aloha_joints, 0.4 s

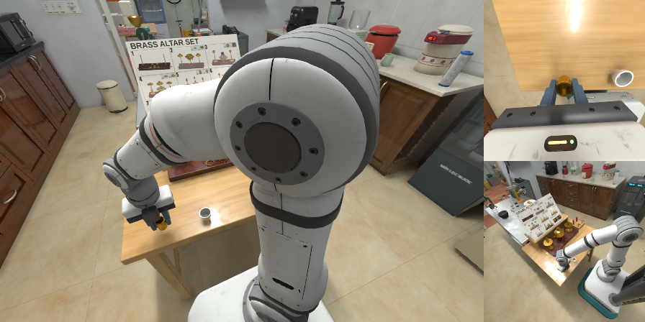R joints -38 2 128 0 50 37, 342 225 52, 0 0 -100, 3 -100 0, 29. Torso joints 273. Base. Head -23 43. Camera -1 118 550, 67 -29 -68, -39 -92 0
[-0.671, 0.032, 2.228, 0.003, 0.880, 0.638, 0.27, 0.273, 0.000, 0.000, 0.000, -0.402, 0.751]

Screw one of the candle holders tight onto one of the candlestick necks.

[-0.505, 0.077, 2.010, 0.002, 1.049, 0.140, 0.00, 0.273, 0.000, 0.000, 0.000, -0.402, 0.751]
